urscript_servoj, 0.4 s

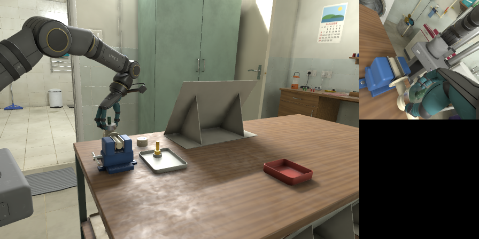R joints -6 46 14 67 -6 105 -173, 456 90 117, 0 0 -100, -98 -20 0, 36, tips 14 14 104, 20 62 105, 5 63 105. Torso joints 469. Base. Camera 92 -649 350, 66 71 -25, 74 -68 4
servoj([-0.0986, 0.7995, 0.2385, 1.1656, -0.1014, 1.8319, -3.0168])
rq_move(141)
set_thumb([0.014, 0.014, 0.104])
set_index([0.020, 0.062, 0.105])
set_middle([0.005, 0.063, 0.105])
set_torso([0.469])
set_base([0.000, 0.000, 0.0000])

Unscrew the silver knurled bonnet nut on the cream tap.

servoj([-0.0956, 0.8031, 0.2503, 1.1612, -0.1156, 1.8369, -3.0245])
rq_move(139)
set_thumb([0.014, 0.013, 0.104])
set_index([0.020, 0.063, 0.105])
set_middle([0.005, 0.065, 0.105])
set_base([0.000, 0.000, 0.0001])
